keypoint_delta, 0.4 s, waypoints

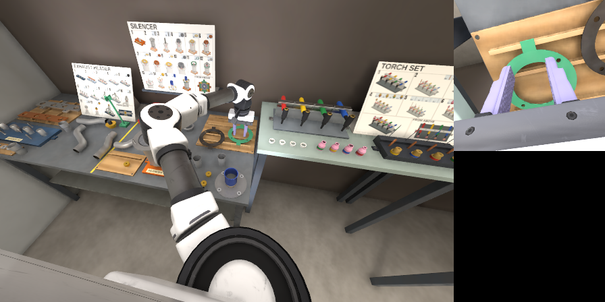R 64 519 578, -1 100 0, -98 -1 21, 40. Base. Head 11 49. Camera 610, 0 75 66, 100 0 0

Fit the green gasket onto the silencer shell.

R500509501501500499501500500 B500500500 E500500
